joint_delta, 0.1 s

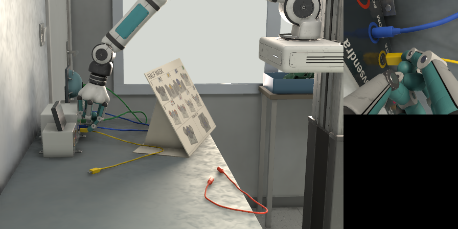R joints 5 65 72 5 29 -127, 758 -47 55, 24 2 -97, -45 89 -9, 20, tips 0 31 90, 13 -2 148, 6 10 148, 9 -5 125, 19 4 106. Torso joints 850. Base. Camera 617 1827 515, -8 -97 -22, -100 8 1

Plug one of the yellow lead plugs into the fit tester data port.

R505487530552436453499t500496510i495502497m499495498r501491490l503503491 B500500500
